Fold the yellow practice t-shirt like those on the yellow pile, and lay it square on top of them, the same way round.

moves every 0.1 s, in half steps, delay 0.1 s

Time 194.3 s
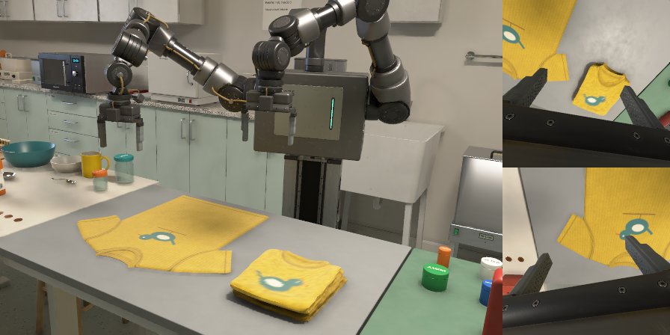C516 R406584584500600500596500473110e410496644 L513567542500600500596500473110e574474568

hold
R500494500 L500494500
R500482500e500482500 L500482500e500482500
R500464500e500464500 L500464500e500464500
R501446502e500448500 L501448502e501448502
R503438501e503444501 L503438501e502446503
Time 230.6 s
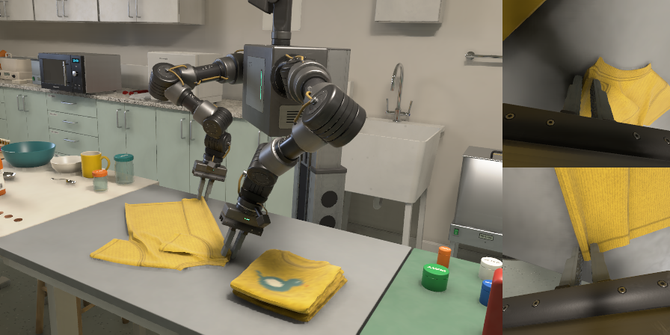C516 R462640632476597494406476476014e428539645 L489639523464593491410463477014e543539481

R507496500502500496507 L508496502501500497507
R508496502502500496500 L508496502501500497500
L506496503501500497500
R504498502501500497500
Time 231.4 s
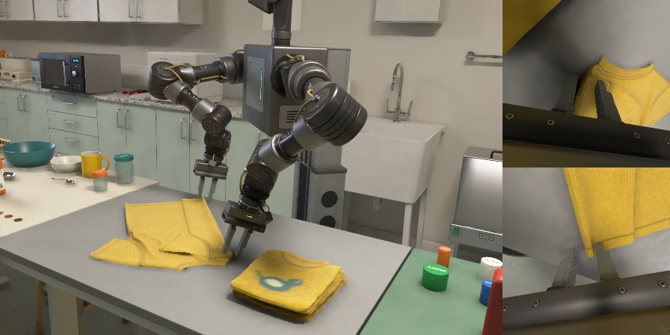C516 R464639632480598495405480475028e427539646 L491638524467594491409465477028e544538481

R506468503502500492512 L511468503501500495512
R508446502503500485500 L514448504503500489500
R505438501503500482500 L506438503504500486500
R486434496503500482500 L487434501504500484500
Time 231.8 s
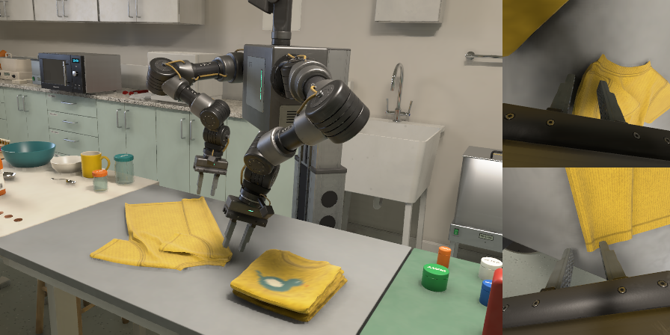C516 R465634632485599496404484475040e425534648 L493633524469595493408468476040e545536481

R463442489503500485500 L461438500503498482500
R436450482503500489500 L432446498503498482500
R420460478502500492500 L411454499502500483500
R415474478 L402470500503500485500
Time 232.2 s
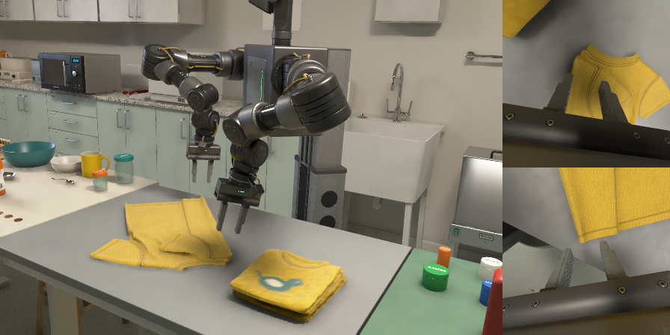C516 R457621630495600498403495475040e417521663 L485620524480598496405480475040e528530480

R420484478e484476544 L403482501503500485500
R428494480e489484532 L409494503502500487500
R431498481500500500500e493490523 L410496502501500490500
R434502483 L413500502502500492500
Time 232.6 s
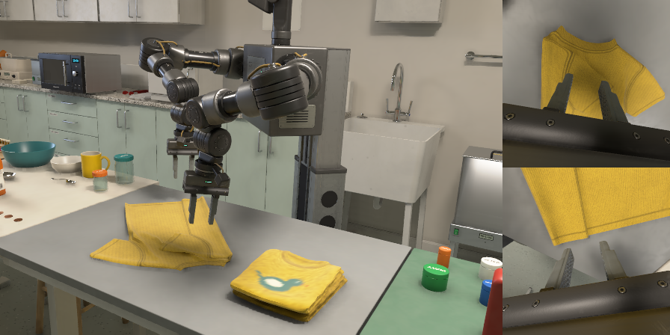C516 R444618627497600499403497475040e415518669 L469617524489599497404488475040e513527483

R435500485501500497500 L413500502501500495500
R437502484 L411502503501500495500
R440502484 L410502502
R440504484 L410502502501500497500e429492537
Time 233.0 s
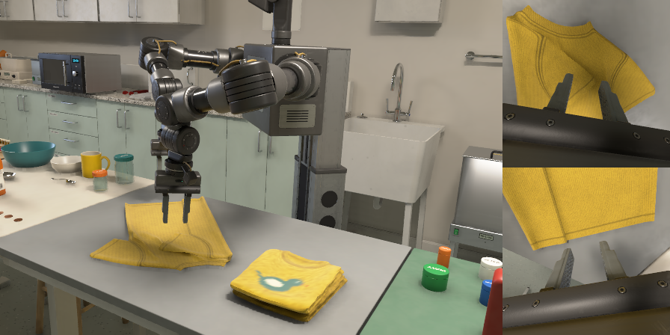C516 R432619623498600499403498475040e414518673 L453617525494600498403493475040e498526488

R440504484500500500500 L410504502501500497500
R441504483 L406504502501500497500
R441504483 L406508502501500497500
R443506485499500498500 L404510503501500497500
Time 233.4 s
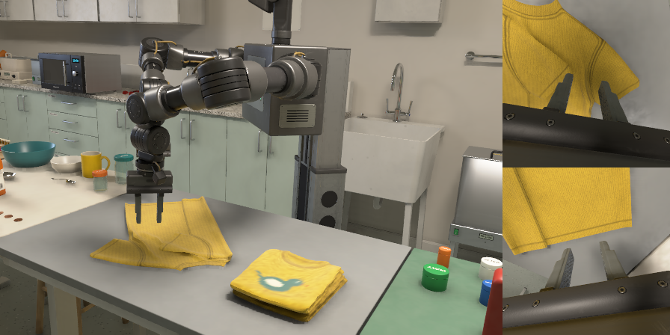C516 R421619620499600499403499475040e414519673 L436618525496600499403496475040e485525495

R444508487 L406512502501500497500
R448510487 L407512504501500497500
R453510488500500500500 L413512502
R462508490 L429510502499500498500
